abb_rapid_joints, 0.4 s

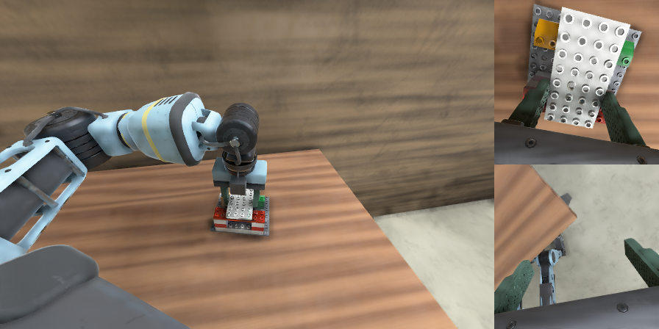R joints 134 78 -75 131 -72 107 -125, 362 -350 201, 1 0 -100, 0 -100 0, 110. L joints 120 37 -83 113 -91 96 91, 468 142 91, 0 1 -100, 27 -96 -1, 62. Torso joints 310. Base. Head 21 42. Camera 222 30 457, 69 27 -67, 36 -93 0
T_ROB_R: MoveAbsJ [134.1,78.4,-75.5,130.7,-71.9,107.3,-124.7], vmax, fine, tool0;
T_ROB_R: g_MoveTo 110.0;
T_ROB_L: MoveAbsJ [120.2,37.1,-83.4,112.9,-90.6,95.9,91.3], vmax, fine, tool0;
T_ROB_L: g_MoveTo 62.4;
Set_torso [309.7];
Set_base [0.0,0.0,0.0];
Set_head [21.1,42.0];

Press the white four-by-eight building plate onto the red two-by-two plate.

T_ROB_R: MoveAbsJ [134.1,78.2,-75.5,130.5,-71.9,107.3,-124.8], vmax, fine, tool0;
T_ROB_L: MoveAbsJ [119.0,37.1,-84.1,112.4,-91.8,95.2,90.8], vmax, fine, tool0;
T_ROB_L: g_MoveTo 52.5;
Set_base [-0.1,-0.1,0.0];
